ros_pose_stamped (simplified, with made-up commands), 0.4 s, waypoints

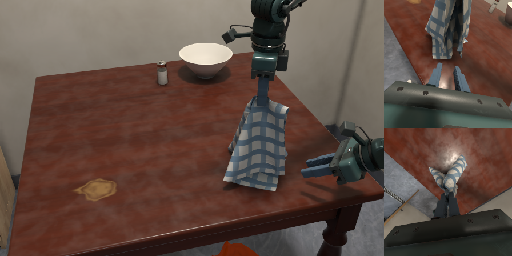R 471 -331 217, 0 1 -100, -48 -88 -1, 7. L 371 -251 60, 58 -57 -58, -70 -71 0, 29. Camera 806 380 664, -20 -80 -56, -97 24 -1
right_pose: {position: {x: 0.4710, y: -0.3314, z: 0.2167}, orientation: {x: -0.968, y: 0.250, z: 0.003, w: 0.006}}
right_gripper: {position: 0.0068}
left_pose: {position: {x: 0.3708, y: -0.2511, z: 0.0597}, orientation: {x: 0.822, y: -0.337, z: 0.426, w: 0.172}}
left_gripper: {position: 0.0288}

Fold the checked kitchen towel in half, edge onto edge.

right_pose: {position: {x: 0.4709, y: -0.3315, z: 0.2170}, orientation: {x: -0.968, y: 0.250, z: 0.003, w: 0.006}}
right_gripper: {position: 0.0058}
left_pose: {position: {x: 0.3797, y: -0.2520, z: 0.0585}, orientation: {x: 0.822, y: -0.339, z: 0.425, w: 0.172}}
left_gripper: {position: 0.0248}
